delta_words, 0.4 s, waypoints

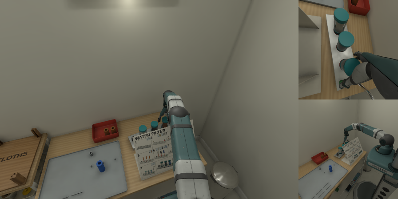R 159 799 725, 54 80 -28, -71 60 36, 96, tips 12 21 128, 26 141 99, 4 145 110. Base. Camera 940, 0 62 78, 100 0 0

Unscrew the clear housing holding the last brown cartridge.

R left 24 near 17 cw 56 close 1t500500500i500500500m501499501 B500500500
